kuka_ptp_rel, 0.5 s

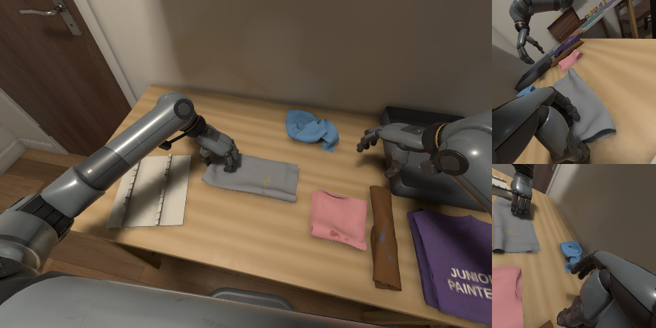R joints 0 65 -6 130 62 -62 6, 500 -270 121, 3 1 -100, 84 55 3, 72, tips 17 2 124, 28 91 125, 6 91 124, -17 91 121. L joints 23 43 -28 105 83 -79 -57, 496 138 17, 0 -4 -100, 10 99 -4, 41, tips 17 -6 123, 25 -63 124, 6 -63 125, -14 -62 121. Torso joints 596. Base. Head 8 55. Camera 120 10 580, 57 8 -82, 14 -99 0

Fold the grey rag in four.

L: GRIP(18.1)
L: SET_index({index_x -0.5, index_y 6.6, index_z 0.2})
L: SET_middle({middle_x 0.0, middle_y 6.9, middle_z 0.1})
L: SET_ring({ring_x 1.2, ring_y 8.6, ring_z 0.1})
